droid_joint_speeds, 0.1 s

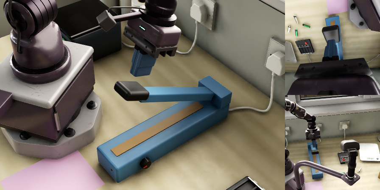R joints 8 4 16 133 -19 59 -37, 238 -15 244, -18 -29 -94, -85 53 0, 0. Camera 481 -642 785, -27 69 -67, 94 35 -1

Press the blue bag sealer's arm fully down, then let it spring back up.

[0.06, 0.10, -0.07, 0.16, -0.12, -0.26, 0.02, 1.00]
